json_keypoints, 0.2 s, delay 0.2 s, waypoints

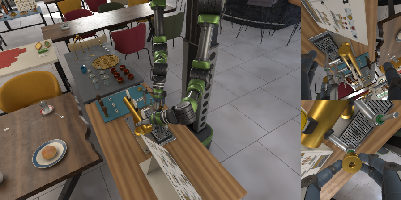R 446 241 248, -5 -2 -100, -79 -61 5, 29, tips 0 -23 145, 12 23 146, -12 23 146. L 584 360 293, 7 -54 -84, 83 -44 35, 126, tips 0 75 146, 12 -74 147, -12 -74 147. Base. Camera 893 893 1003, -39 -65 -66, -82 57 -8
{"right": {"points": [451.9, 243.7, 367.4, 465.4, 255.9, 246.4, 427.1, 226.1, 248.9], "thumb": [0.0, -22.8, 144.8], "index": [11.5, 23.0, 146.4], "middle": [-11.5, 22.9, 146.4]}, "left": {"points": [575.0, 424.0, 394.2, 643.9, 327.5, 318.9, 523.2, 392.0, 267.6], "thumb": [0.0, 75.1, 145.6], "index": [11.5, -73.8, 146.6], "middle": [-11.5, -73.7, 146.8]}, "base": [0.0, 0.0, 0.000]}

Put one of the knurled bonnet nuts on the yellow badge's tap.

{"right": {"points": [453.2, 243.8, 337.4, 459.7, 251.1, 216.6, 432.9, 230.6, 218.6], "thumb": [0.0, -8.4, 140.4], "index": [11.5, 10.6, 142.8], "middle": [-11.5, 10.7, 142.8]}, "left": {"points": [574.6, 422.7, 394.7, 643.7, 326.8, 318.9, 523.3, 391.7, 267.6], "thumb": [0.0, 75.3, 145.1], "index": [11.5, -73.8, 146.5], "middle": [-11.5, -74.5, 146.8]}, "base": [0.8, 0.2, 0.000]}
